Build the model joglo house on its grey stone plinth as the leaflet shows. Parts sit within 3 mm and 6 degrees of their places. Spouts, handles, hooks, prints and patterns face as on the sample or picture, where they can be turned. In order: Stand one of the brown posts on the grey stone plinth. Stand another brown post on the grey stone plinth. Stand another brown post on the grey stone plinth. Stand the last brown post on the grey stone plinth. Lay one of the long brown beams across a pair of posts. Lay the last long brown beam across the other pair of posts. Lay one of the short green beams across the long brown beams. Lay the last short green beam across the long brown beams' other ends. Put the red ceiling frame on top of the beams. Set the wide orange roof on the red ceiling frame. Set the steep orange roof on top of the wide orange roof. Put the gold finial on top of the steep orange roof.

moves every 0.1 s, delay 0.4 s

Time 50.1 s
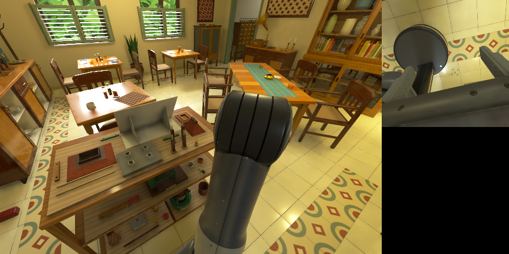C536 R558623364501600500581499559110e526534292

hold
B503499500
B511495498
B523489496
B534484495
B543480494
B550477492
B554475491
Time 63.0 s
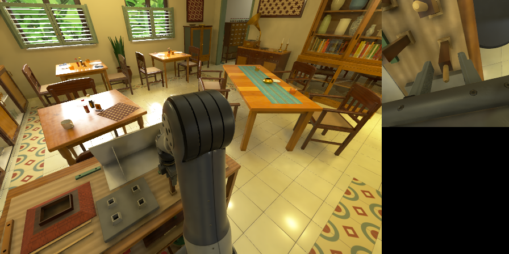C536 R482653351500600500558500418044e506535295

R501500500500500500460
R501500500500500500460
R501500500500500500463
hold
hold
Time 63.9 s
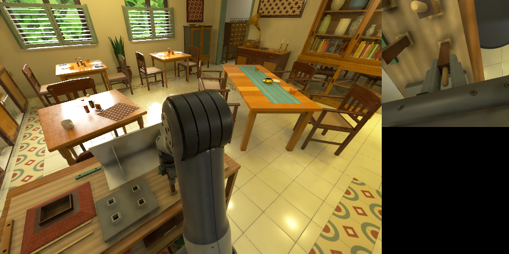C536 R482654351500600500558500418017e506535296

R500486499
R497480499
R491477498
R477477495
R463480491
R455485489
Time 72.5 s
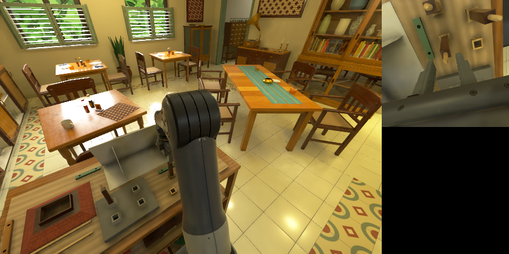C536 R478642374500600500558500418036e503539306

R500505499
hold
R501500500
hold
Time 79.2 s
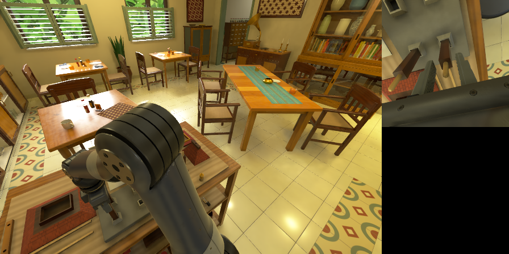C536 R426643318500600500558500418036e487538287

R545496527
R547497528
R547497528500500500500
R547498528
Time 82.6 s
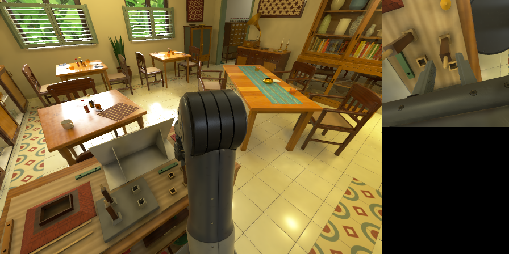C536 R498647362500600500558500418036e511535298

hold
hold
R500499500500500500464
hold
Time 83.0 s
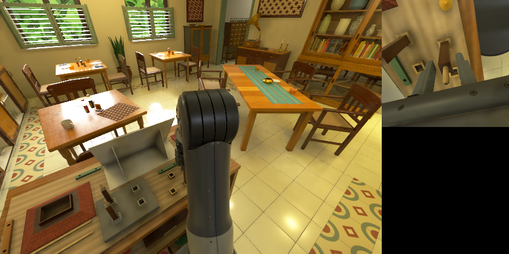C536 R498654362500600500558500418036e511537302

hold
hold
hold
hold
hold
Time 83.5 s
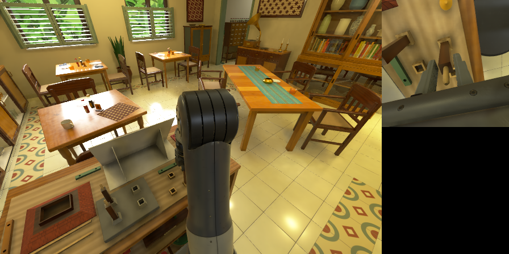C536 R498654362500600500558500418020e511537302

hold
R500493499
R499486499
R494481498
R486480497
R471481494
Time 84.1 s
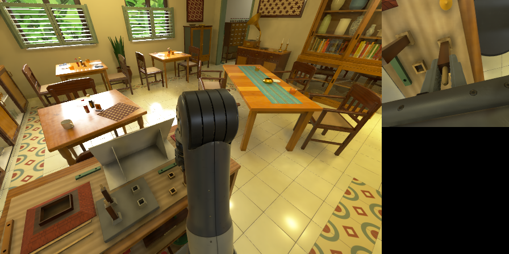C536 R498653362500600500558500418017e511537302

R457485492
R450489490
R447492489
R447494489
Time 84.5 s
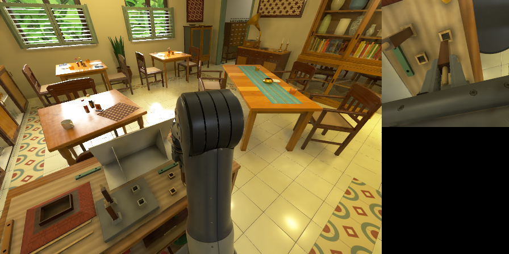C536 R493645361500600500558500418017e510535297

R447494490
R447494490
R448494489499499500500
R450496490
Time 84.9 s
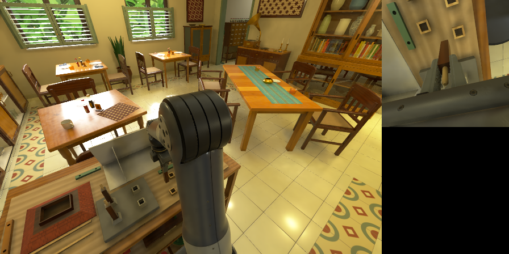C536 R471641357500600500558500418017e505535295

R457500492
R471504494
R484507497
R494505499
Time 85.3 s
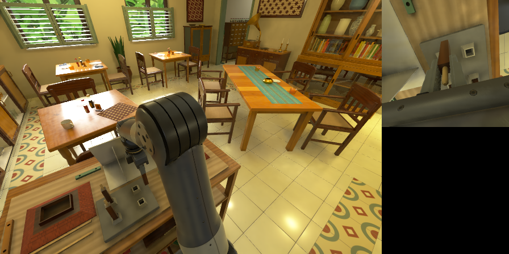C536 R448638353501600500559499419017e496537297

hold
hold
hold
hold
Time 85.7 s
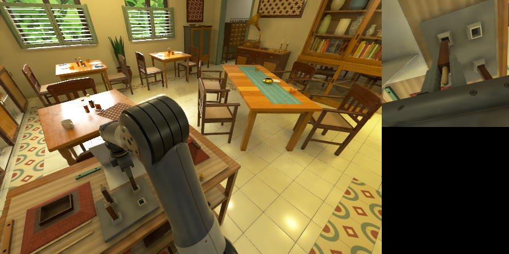C536 R436640350501600499559499419017e489540299

R502499500
hold
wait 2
R502503499500501500500
R503507499
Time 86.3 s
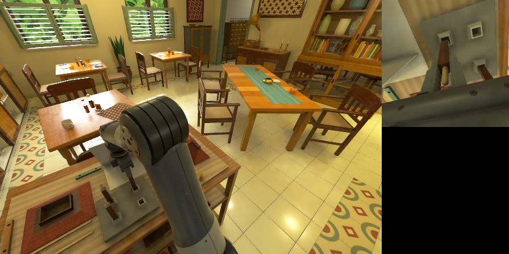C536 R436640351500600499559499419017e489540299

R502508499
R501508500501500501500
R501510500
R501511500500500500500
R501511499
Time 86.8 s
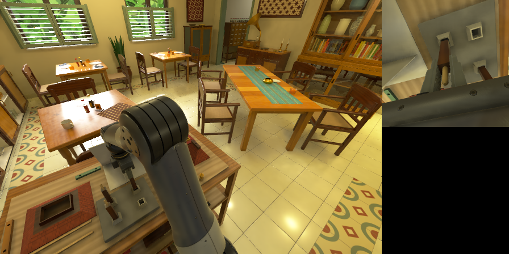C536 R437642350500600499558499418017e488541299

R501512499
R501509500
hold
hold
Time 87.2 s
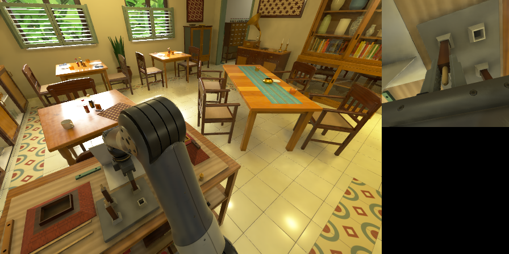C536 R437646350500600500558500418017e487541301

R501502500500500500516
R501499500
hold
hold
hold
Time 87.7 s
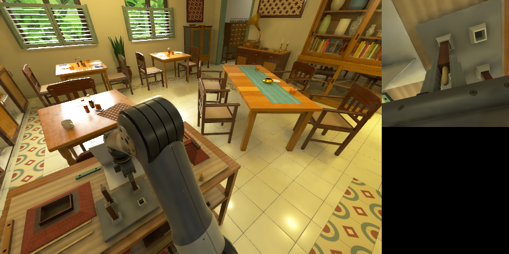C536 R437648351500600500558500418017e486542302

R501499499
hold
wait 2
R501492500500500500503
R501484501
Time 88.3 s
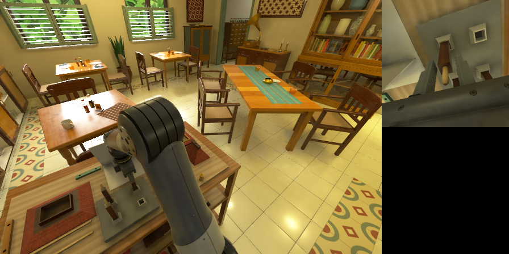C536 R437648350500600500558500418033e487542301

R505479502
R510478505
R521481513
R533486521
R541491525
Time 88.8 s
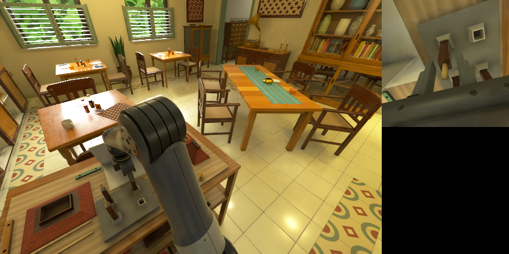C536 R437645350500600500558500418036e488541300

R543495526
R543497526
R544497526
R544497527
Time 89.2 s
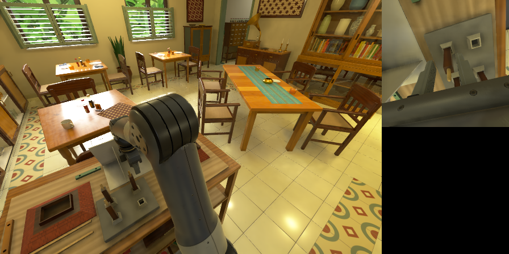C536 R446637356500600500558500418036e494539299

R543497527
R543497526
R542498525
R539501524
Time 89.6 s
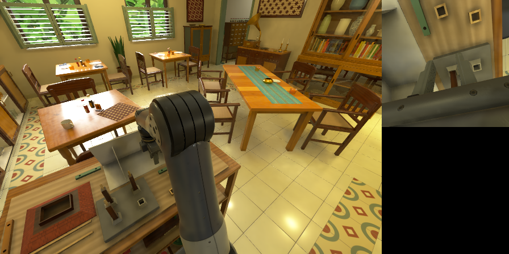C536 R465635367500600500558500418036e501538301

R534504521
R522506513
R511507506
R504505502
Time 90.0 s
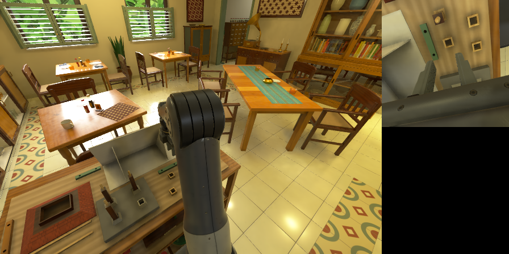C536 R486634380500600500558500418036e507540308

hold
hold
R500499499
hold
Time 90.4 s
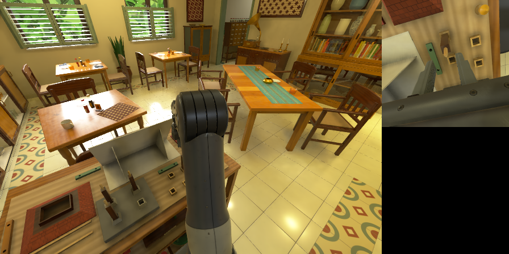C536 R494636385500600500558500418036e509541311

hold
hold
R499500499
hold
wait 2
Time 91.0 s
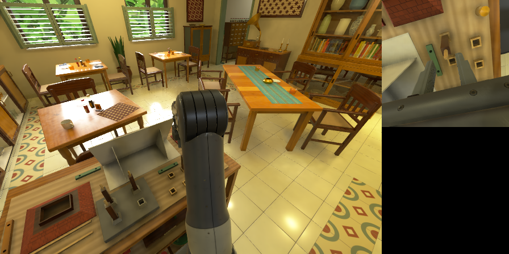C536 R494637385500600500558500418036e509541311

R501505499
R501512499
R501519499501500501500
R501524499
R501525499500500500500
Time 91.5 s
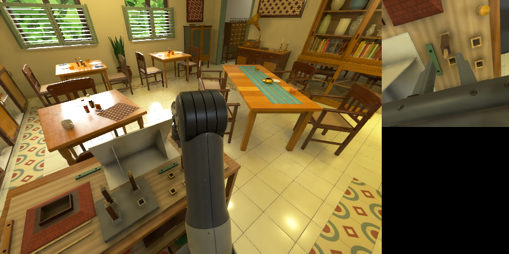C536 R494637385500600500558500418036e509541311

R500523499
R500517499
R501512499
R501505500
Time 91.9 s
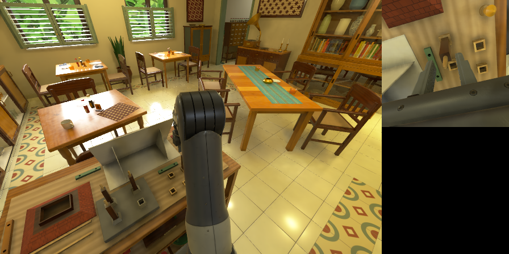C536 R494647385500600501558501418036e508542314

hold
hold
R500500499500500500464
hold
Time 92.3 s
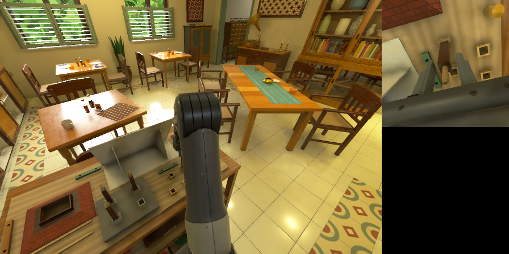C536 R494654385500600500558500418036e508545318

hold
hold
hold
hold
hold
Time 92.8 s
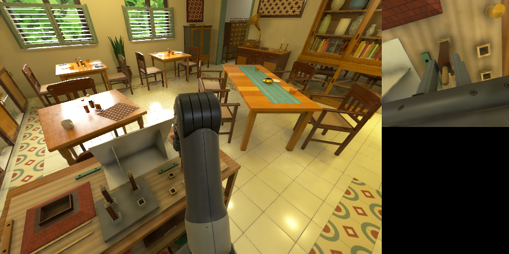C536 R494654385500600500558500418021e508545318

hold
R500493500
R500486499
R498481496
R493480491
R483482481
R475485471
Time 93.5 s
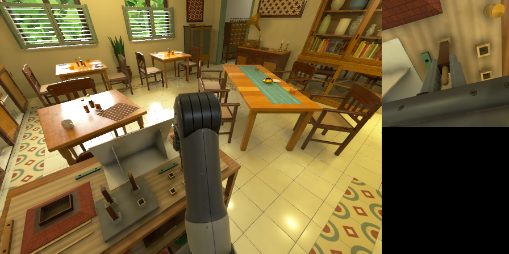C536 R494653385500600500558500418017e508545318

R469489464
R467492461
R467494461
R467494461
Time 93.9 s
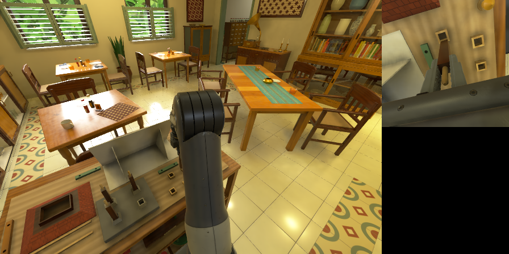C536 R490645381500600500558500418017e507541311

R467494462499500500500
R467495462
R466495462
R467495463
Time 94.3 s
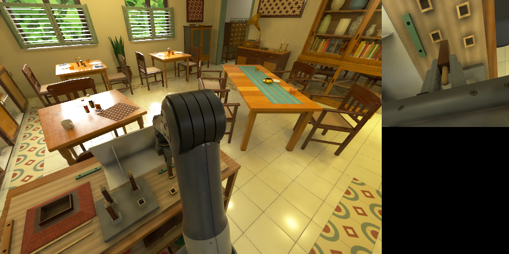C536 R476641365500600501558500418017e504537299

R470498464
R474501469
R482505480
R491507490
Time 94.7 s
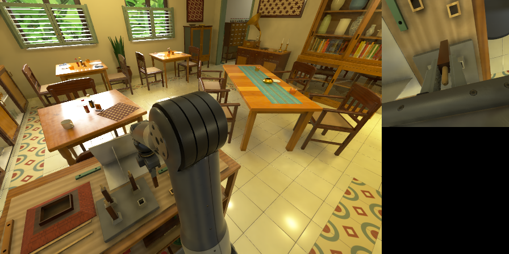C536 R461639348500600500558500418017e502534291

R498505496
hold
hold
hold
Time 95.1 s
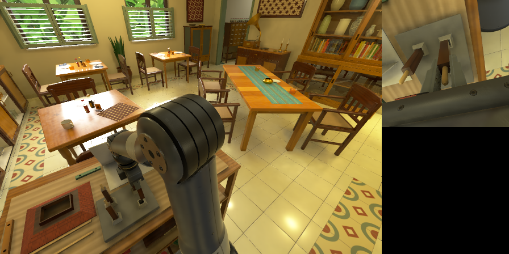C536 R449639335500600500558500418017e500534287

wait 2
R500500501
hold
R501499501
hold
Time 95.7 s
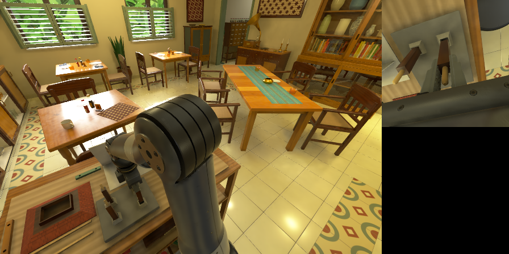C536 R448641334500600500558500418017e500534287

hold
R500503500
R499507500
R500508500
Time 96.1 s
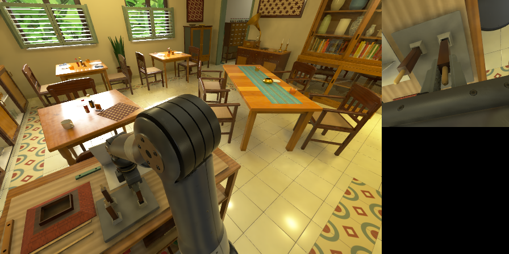C536 R448641334500600500558500418017e499534287

R500508500
R501509499
R501510499
R501510500
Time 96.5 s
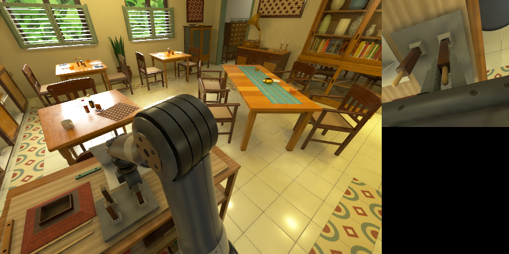C536 R448643334500600500558500418017e499535288

R500511501
R500508501
hold
hold
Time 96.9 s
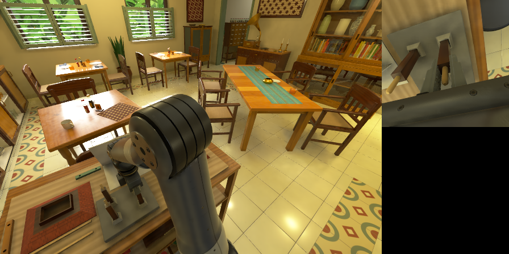C536 R448646334500600500558500418017e497535290

R501501501500500501516
R501499501
R500499500501500500500
hold
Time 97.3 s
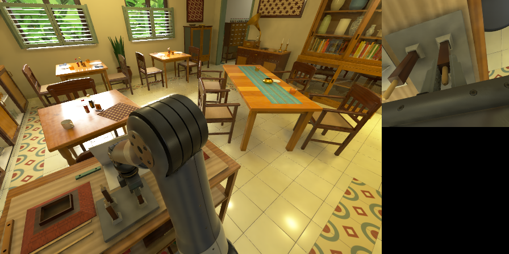C536 R448648334500600499558499418017e496536291

R501499500
hold
hold
hold
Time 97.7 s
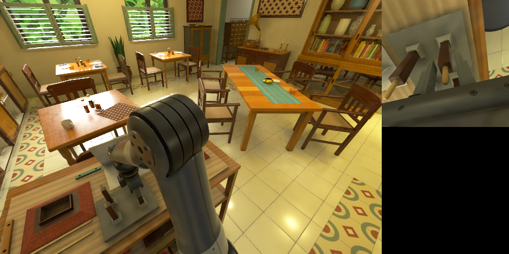C536 R448648334500600500558500419033e496536290

R500491500
R500482500
R501473500
R501467500
R500464500
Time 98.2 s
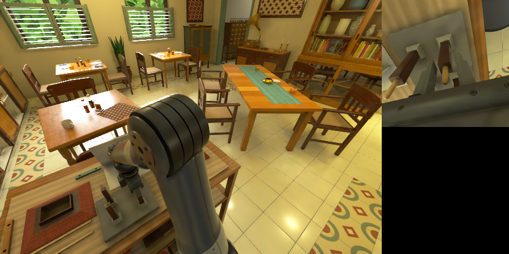C536 R448648334500600500558500418033e496536290

R500465500
R501477500
R501491500
hold
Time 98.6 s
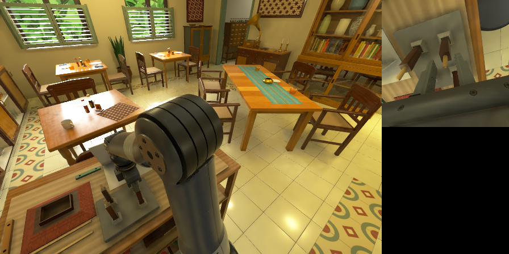C536 R448635334500600500558500418033e502533284

hold
hold
hold
R501499500 B500496500
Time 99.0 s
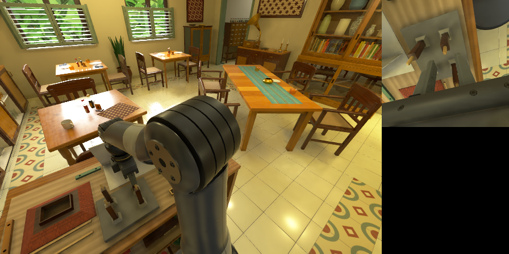C536 R448627334500600500558500418033e504533282

B499488500
B499479500
B498471500
R501500501 B498464500
B498456500
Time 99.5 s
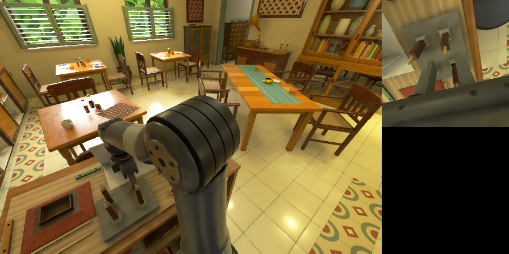C536 R448627334500600500558500418033e505533283

B498449499
B497445499
B497441500
B497436500
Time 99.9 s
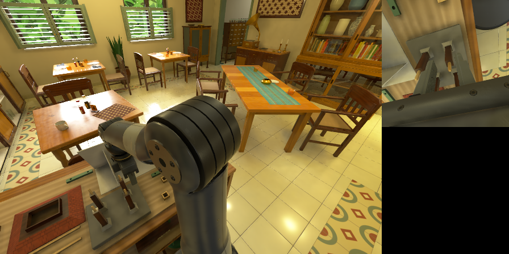C536 R448627335500600500558500418033e507533285

B496433500
B496432499
B496431499
B497431500
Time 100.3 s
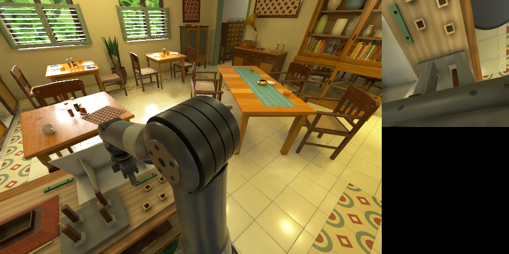C536 R448627334500600500558500418033e505533283

B497432500
B497435500
B497440500
B497444500
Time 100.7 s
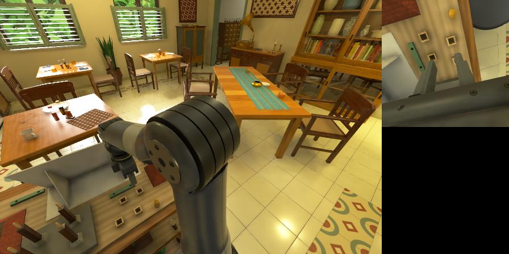C536 R448627334500600500558500418033e507533285

B497449499
B498456499
B498463500
B498469500
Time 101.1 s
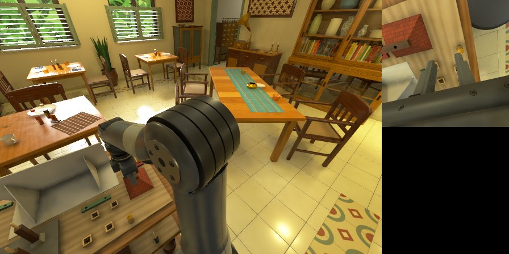C536 R448627334500600500558500418033e507533284

B499478500
B500487500
B500495500
B500497503
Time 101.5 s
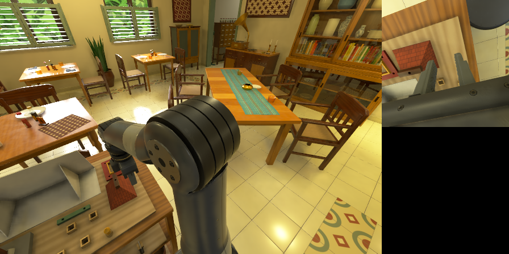C536 R448627334500600500558500418033e505533283

B500495509
B500490517
B500486524
B500481530
